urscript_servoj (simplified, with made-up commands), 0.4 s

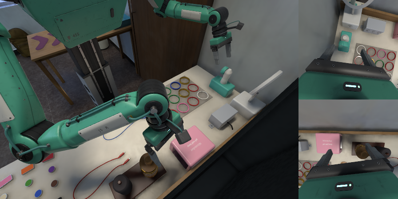R joints 29 17 -47 107 18 -101 50, 554 -71 1033, 34 0 -94, 0 -100 1, 110. L joints -24 45 19 116 49 -67 -3, 446 508 1021, 49 -5 -87, -15 -99 -3, 86. Torso joints 872. Base. Camera 634 -213 1479, -47 42 -78, 70 71 -5
right: servoj([0.5107, 0.2884, -0.8208, 1.8669, 0.3171, -1.7578, 0.8679])
right: rq_move(0)
left: servoj([-0.4246, 0.7914, 0.3348, 2.0212, 0.8504, -1.1756, -0.0546])
left: rq_move(56)
set_torso([0.872])
set_base([0.000, 0.000, 0.0000])

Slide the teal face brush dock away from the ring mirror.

right: servoj([0.5369, 0.2416, -0.8357, 1.7913, 0.3019, -1.7314, 0.8651])
left: servoj([-0.4415, 0.7839, 0.3305, 1.9009, 0.9255, -1.0757, -0.1959])
set_base([0.000, 0.000, 0.0003])
